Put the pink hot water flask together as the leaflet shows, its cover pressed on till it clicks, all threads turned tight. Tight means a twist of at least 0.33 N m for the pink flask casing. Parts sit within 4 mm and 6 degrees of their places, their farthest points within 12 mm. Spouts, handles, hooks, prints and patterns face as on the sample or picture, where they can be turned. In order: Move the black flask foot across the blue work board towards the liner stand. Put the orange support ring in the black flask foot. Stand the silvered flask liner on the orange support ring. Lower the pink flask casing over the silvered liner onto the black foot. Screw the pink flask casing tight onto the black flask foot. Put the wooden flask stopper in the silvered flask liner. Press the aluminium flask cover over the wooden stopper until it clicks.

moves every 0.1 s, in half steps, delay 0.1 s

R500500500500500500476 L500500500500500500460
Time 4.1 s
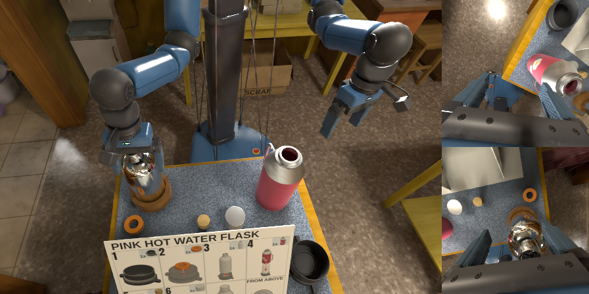C555 R453636327501599486400500491094e475603408 L581625354497599490411492455094e579594436

R497500491 L510502492497500497460
R489502474502502499500 L525504480492500495460
R480504452503506501500 L546506462484498491500
R473506431503508501500 L565508445477496485460
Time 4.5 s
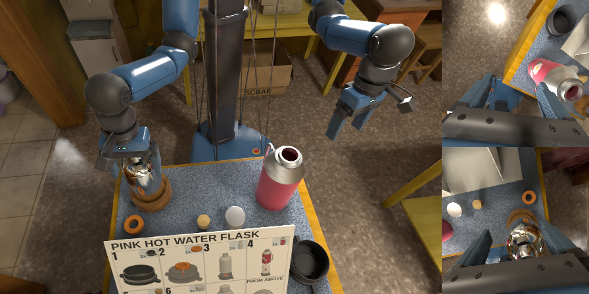C555 R452636323501599487400500492084e474602405 L585626351500599485411493455076e580594436

R468508422503508501500 L576510434474498482468
R467508420503508501500 L579510431472498480500
R474504433502506499500 L582510432469496479500
R481502454500504500500 L581508435469498479500
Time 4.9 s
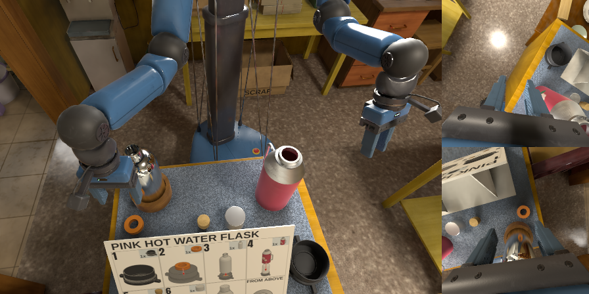C555 R445638306500599490400500498070e469595390 L602629337513593466411496454037e583593434

R489500476500504500500 L579508437472498480500
R495498493 L578506438472498480500
L564504447475500484500
L546504462481500488500
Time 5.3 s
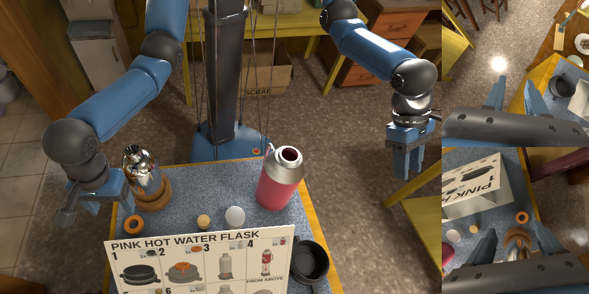C555 R443638302500600490400500501070e467591383 L619630323526582449412499453037e587591432

L526500478489500493500
L510498492
hold
hold
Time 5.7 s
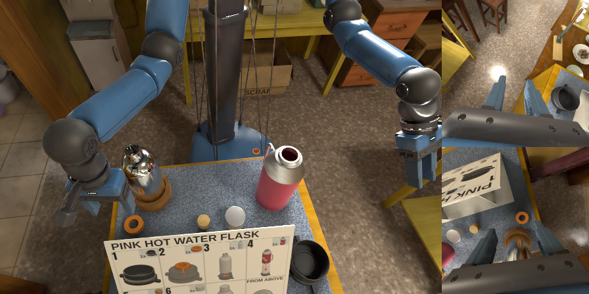C555 R443638302500600490400500501070e467591383 L624631319530577443411500453037e589590430

hold
hold
B501501495
B502505482
B504509465
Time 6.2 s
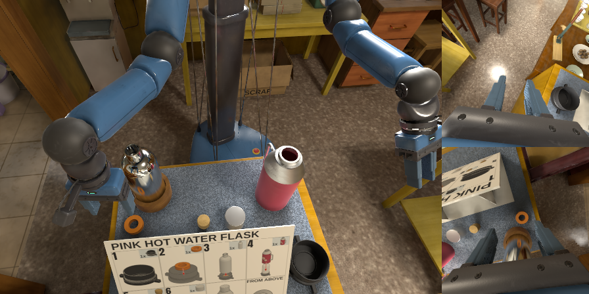C555 R442638302500600490400500501070e466591383 L623631319529577443411500454037e589590430

B506513451
B508516442
B508517436
B508517435
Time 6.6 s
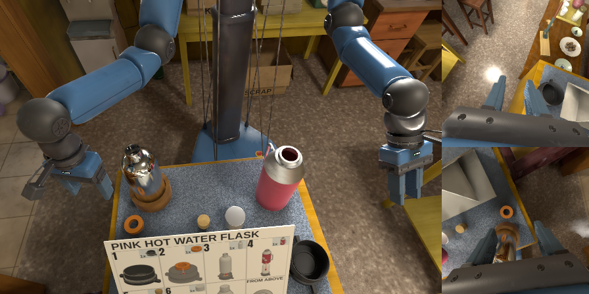C555 R425638315499600490401500515070e460591392 L606631306521577440406500467037e588590421

B508516441
R500500500 B506513451
B504509464
B502504480
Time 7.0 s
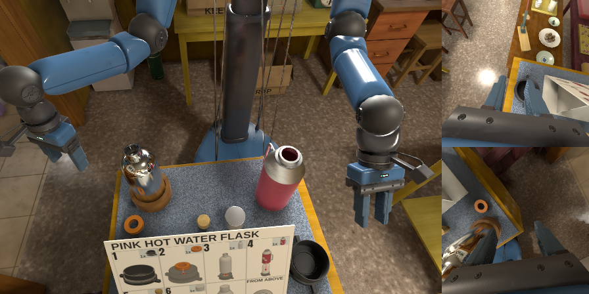C555 R406638335497600491405500533070e454591404 L582631293510577437401500484037e585590410

hold
hold
hold
hold
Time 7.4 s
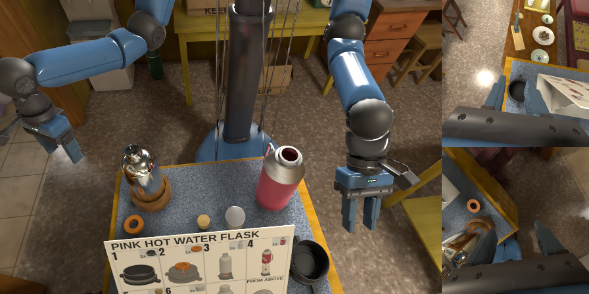C555 R402638339497600491407500536070e453591407 L577631291508577437401500488037e584590407

hold
hold
R500506500e500508500 L500506500e500508500
R500520500e500520500 L500520500e500520500
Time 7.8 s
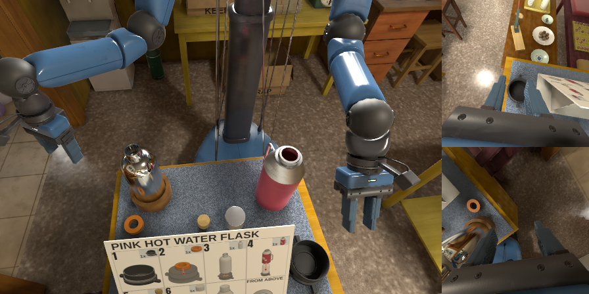C555 R402638339497600491407500536070e453591407 L577631291508577437401500488037e584590408

R500534500e500534500 L500532500e500534500
R500544500e500542500 L500542500e500540500
R500552500e501544502 L500552500e500542500
R500548500e501542502 L500550500e500542500
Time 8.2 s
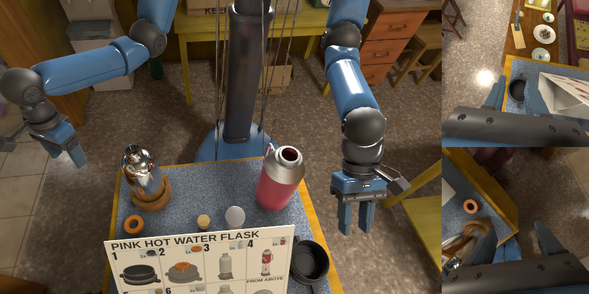C555 R402646339497600491407500536070e453597407 L577638291508577437401500488037e584597407

R501542502e500542500 L500542500e500542500
R501538502e500542500 L501538502e500542500
R498540501e500542500 L500540503e500542500
R498538501e500540500 L498540501e500542500
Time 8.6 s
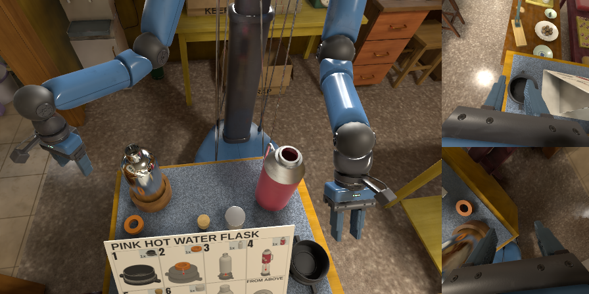C555 R402656339497600491407500536070e453607407 L577648291508577436401500488037e584606407

R500540500e500540500 L500540500e500540500
R500540500e500540500 L500538500e500540500
R500540500e500540500 L500540500e500540500
R500536500e500540500 L500538500e500540500
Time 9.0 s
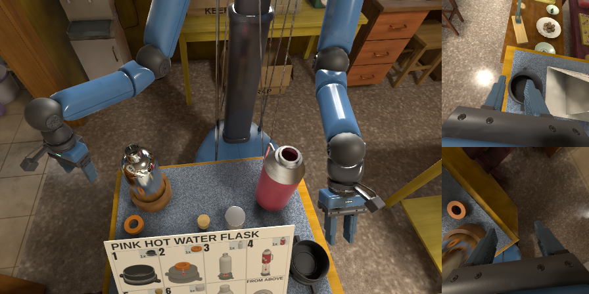C555 R402665339497600491407500536070e453616407 L577658291508577437401500488037e584615408

R500530500e500540500 L501530502e500540500
R501518502e499532498 L501518502e500532500
hold
R500500500
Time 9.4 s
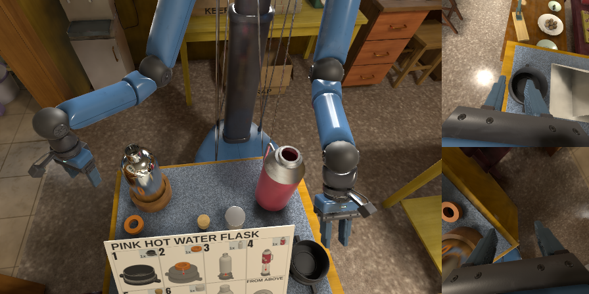C555 R402672339497600491407500536070e453624407 L577665291508577437401500488037e584623408

hold
hold
hold
L502520493
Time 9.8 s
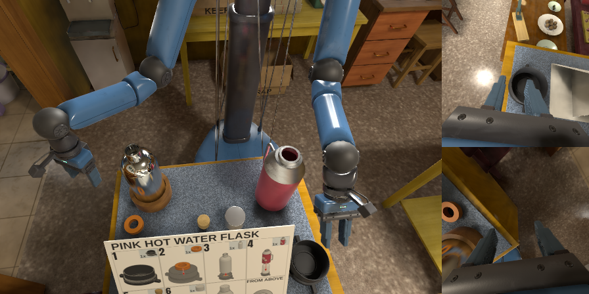C555 R402672339497600491407500536070e453624407 L577664291508577436401500488037e584624408

L504540486
L505554485500498500500
L505560485
L504556486
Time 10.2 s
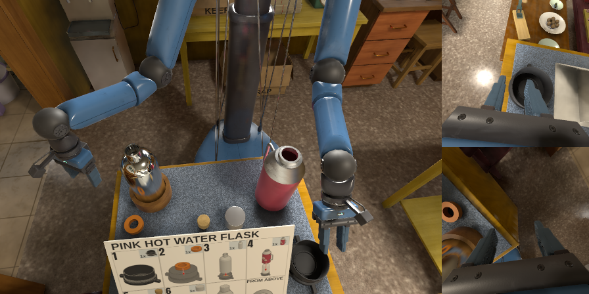C555 R402672339497600491407500536070e453624407 L578672289508577437401500487037e584622405

L502548487
L499540490
L499532493500500500463
L500520497
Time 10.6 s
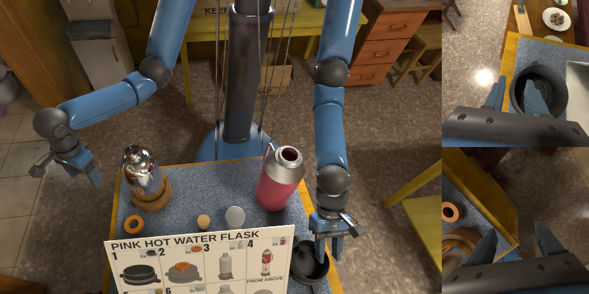C555 R402672339497600491407500536070e453624407 L578683286508577437401500487037e583617400

L502506499
hold
L500500500
hold
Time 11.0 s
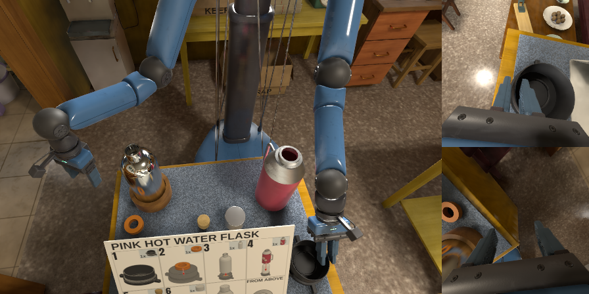C555 R402672339497600491407500536070e453624407 L579686285508577437401500487013e583616398

hold
hold
hold
L500480500
L500456500
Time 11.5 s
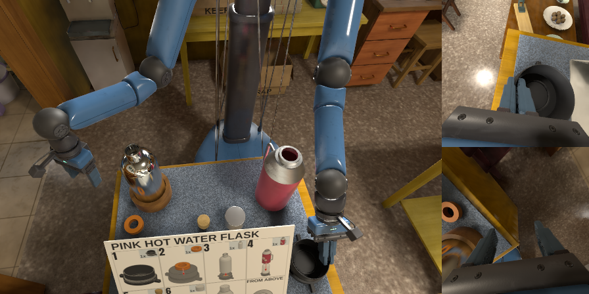C555 R402672339497600491407500536070e453624407 L579686285508577437401500487007e583616398

L501436502
L505422506
L508408512500496500500
L510398512
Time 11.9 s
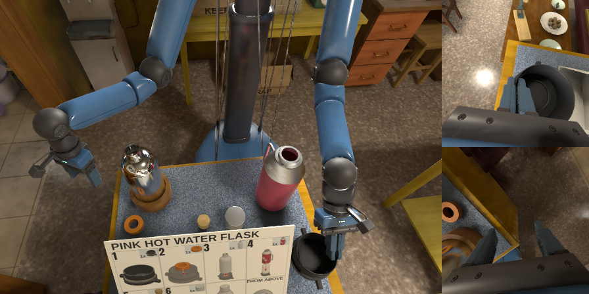C555 R402672339497600491407500536070e453624407 L579671286508577437401500487007e584619402

L512396514499496498500
L512396514500496500500
L510396515500496500500
L510394515500496500500
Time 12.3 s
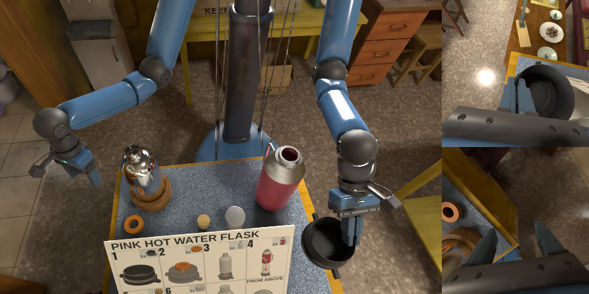C555 R402672339497600491407500536070e453624407 L581648289510577437401500484007e584621404

L501398520500496500500
L491398526
L473406536500500500500
L456418543500502500500
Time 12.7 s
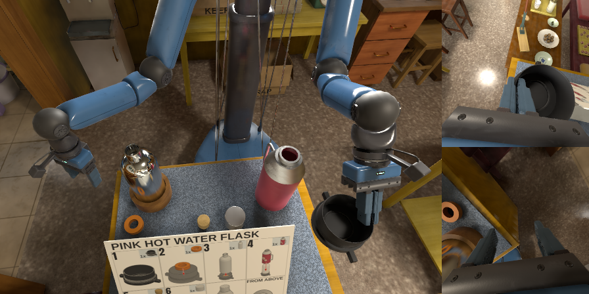C555 R402672339497600491407500536070e453624407 L581626295511577437402500482007e584619402

L438436548500506500500
L424452552500508500500
L415472554500510500500
L409486554500512500500
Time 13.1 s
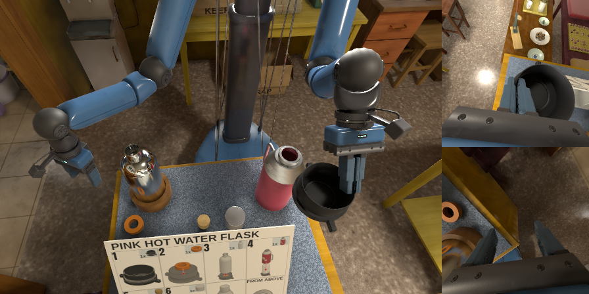C555 R402672339497600491407500536070e453624407 L566613306508577436401500487007e578619402

L408500552500512500500
L408512552500512500500
L410522551500514500500
L413532549501516502500
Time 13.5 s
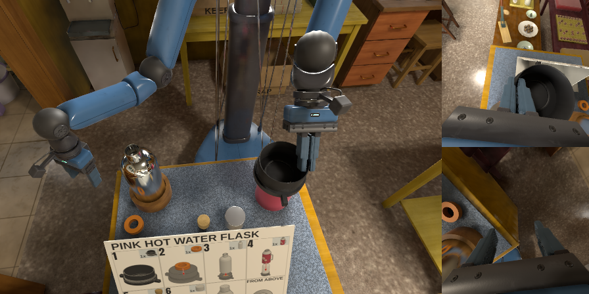C555 R402672339497600491407500536070e453624407 L546614318503577436400501496007e570622409

L414542544501516502500
L417552542500518500500
L422560538498520501500
L426566537500520503500
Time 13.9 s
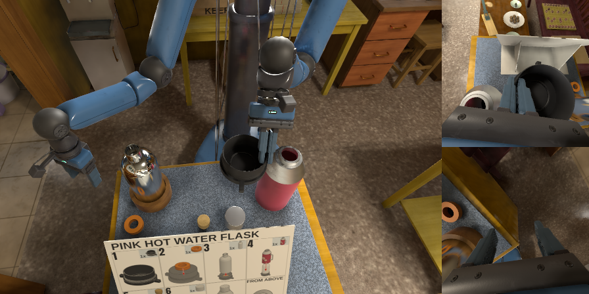C555 R402672339497600491407500536070e453624407 L527624327494577436400501509007e566626418

L432572534501520502500
L437578531500520500500
L440582525500520500500
L444586524500520500500
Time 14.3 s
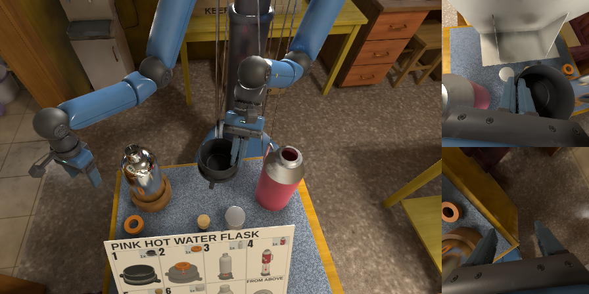C555 R402672339497600491407500536070e453624407 L512641334485577438403500524007e566630427

L449588523501520502500
L452590520500520503500
L455590518498520501500
L459584517500518500500
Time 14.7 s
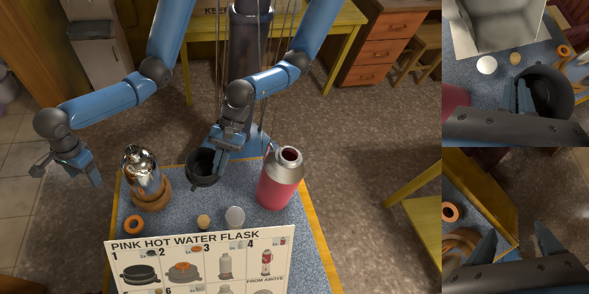C555 R402672339497600491407500536070e453624407 L500662339475577441408500539007e567632432

L468566512500514500500
L478544508500510500500
L488520505501506502500
hold
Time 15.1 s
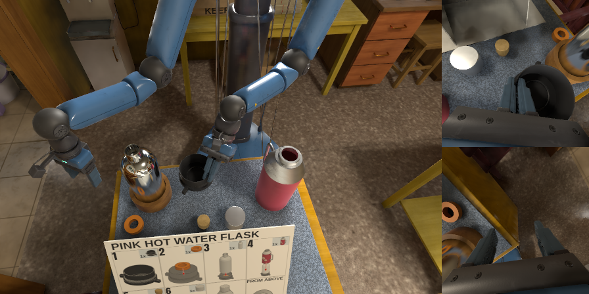C555 R402672339497600491407500536070e453624407 L494675341470577444412500547007e567632433

hold
hold
hold
L500512500
L500528500
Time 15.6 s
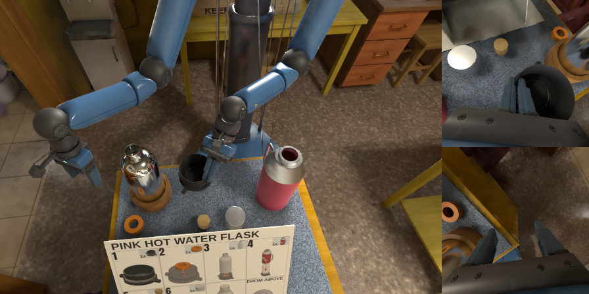C555 R402672339497600491407500536070e453624407 L494675341469577444412500548007e567632433

L500536500
L501536502
L501532502
L501526502
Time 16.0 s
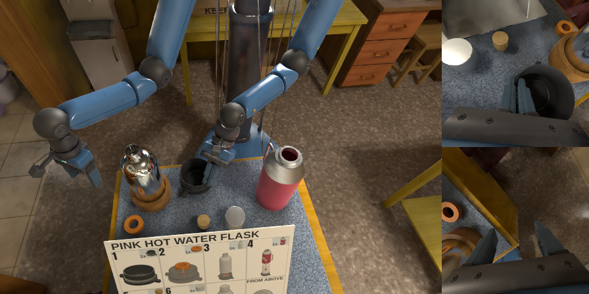C555 R402672339497600491407500536070e453624407 L494682341469577444412500548007e567632432

L500514500
L500508500500500500529
hold
hold
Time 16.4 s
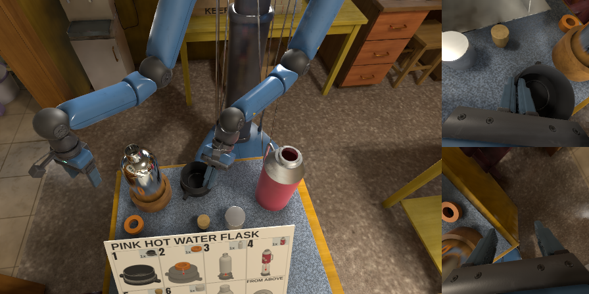C555 R402672339497600491407500536070e453624407 L494686341469577444412500548007e566632432

hold
hold
hold
hold
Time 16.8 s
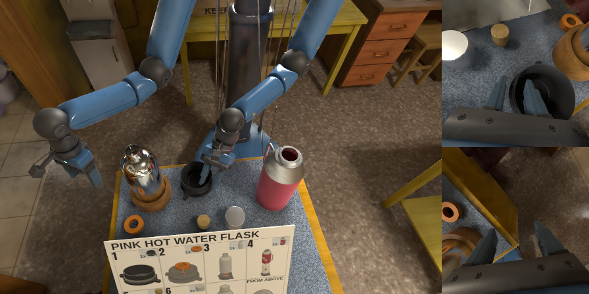C555 R402672339497600491407500536070e453624407 L494686341469577444412500548036e566632432

hold
R500498500501478502500 L502482506
R500498500501454504500 L505462509
R501500502501428507500 L503446510501500502500
R501500502502410509500 L499434511503500503527
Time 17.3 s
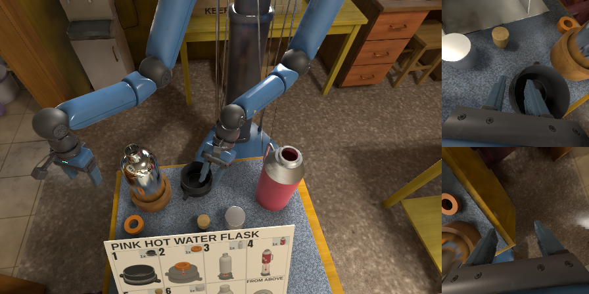C555 R402672339497600491402499519070e453624407 L494682342469577444412500548036e567633433

R500498500503402510500 L482424507508500509500
R500498500503398510500 L466416500516500515500
R500500500505398509500 L458414494520500517500
R500502500505400509500 L455414491521500519500
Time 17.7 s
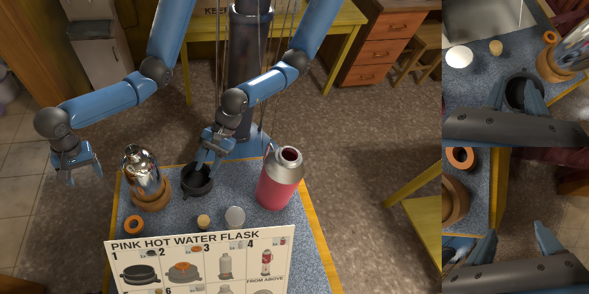C555 R402672339496599490415492449070e453624407 L491666344464578449412490547036e566632432

R500500500503400510500 L454412492524500519500
R500498500503400510500 L452412493524500519500
R500498500503398510500 L447416493525502520500
R500500500504400507500 L440422491528504521500
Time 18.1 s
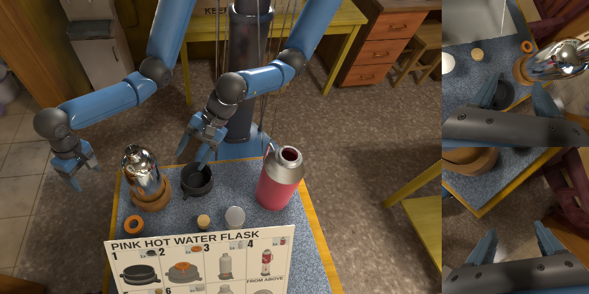C555 R402672339496599491475490404070e453624407 L480646342452580463415470544063e558625421

R500500500504400507500 L433426489525504520500
R500500500503400510500 L427432489524506522500
R500500500503398510500 L424438488524506522500
R500498500503398510500 L427444489520506520500
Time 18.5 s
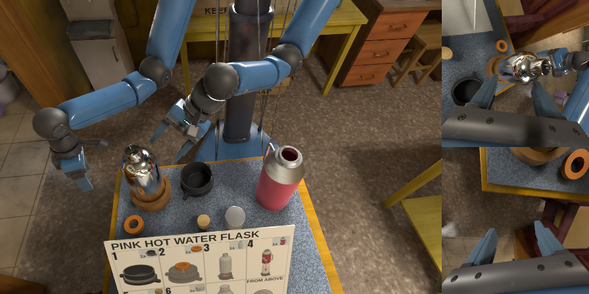C555 R402672339497600491550494414070e453624407 L465630340439577480423449538063e550613409

R501498502503400510500 L441458493514506517500
R501500502503400510500 L461472497512502511500
R500500500505400509500 L480486498519488507500
R500498500505400509500 L494496500534470505500
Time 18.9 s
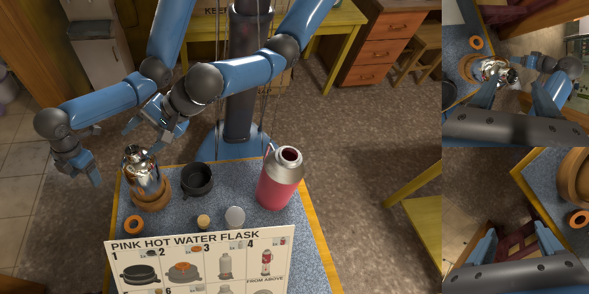C555 R402672339496599490596501474070e453625407 L452621338430571492431435533063e543601402

R501498502503398510500 L502502499552450505500
R501498502502400509500 L502500499563434506500
R500500500502400509500 L501498502569428507500
R498500501503398510500 L500500503572428507500
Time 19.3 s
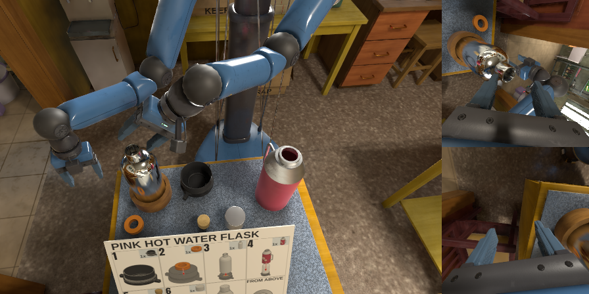C555 R402672339497600491587508548070e453624407 L452620338429570493432429483063e543600401

R498500501503398510500 L500500500575428507500
R500498500503400510500 L500500500575428507500
R502498499503400510500 L500500500572428507500
R503500500503402510500 L500500500572428507500
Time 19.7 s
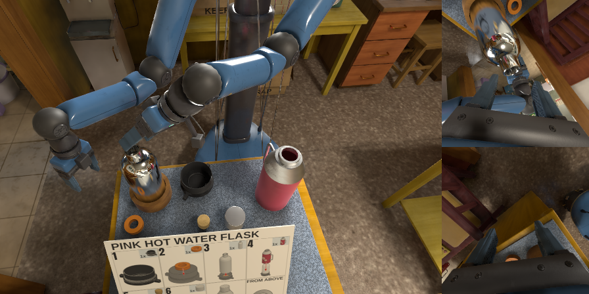C555 R402672339496599490528510596070e453624407 L452620338429570493464456418063e543600401

R501500502504420507500 L501498502573428508500
R500500500504444505500 L501498502573428508500
R509500495504470502500 L500500500572428507500
R521502487504488499500 L500500500572428507500
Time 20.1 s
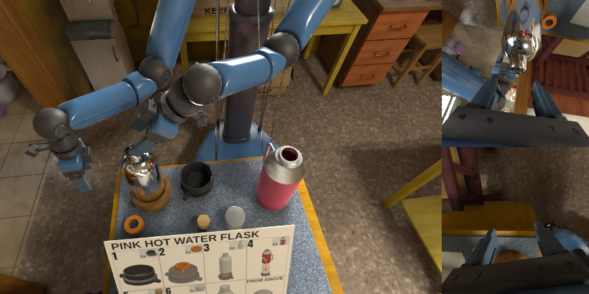C555 R402672339497600491468507594070e453624406 L452620338429570493518508402063e543600401

R530502480507496496500 L500500500573428508500
R536502477510496497500 L500500500575428507500
R531504481510496497500 L502500499575430507500
R522502486506498498500 L501498502573428508500
